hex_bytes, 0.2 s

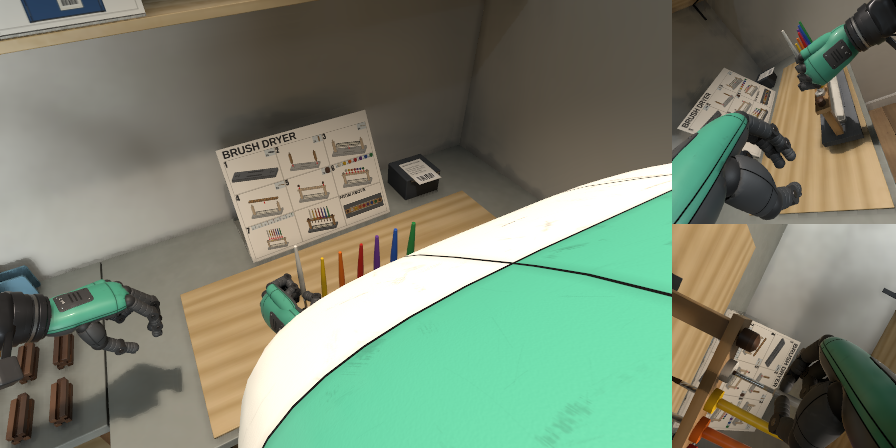R -84 550 450, 35 27 90, -93 2 36, 0, tips 18 35 106, 19 54 109, 6 45 63, -10 43 56, -22 42 51. L -320 513 337, 22 97 11, -68 23 -70, 22, tips 15 -28 124, 24 -65 125, 7 -65 125, -10 -40 66, -21 -39 60. Base. Camera 763, -3 66 75, 100 5 0

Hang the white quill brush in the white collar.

90C7FF843800800800FF4800800800800800800800800800800800800800800800800800800800800800C2E800800800800800800800800800800800800800800800800800800
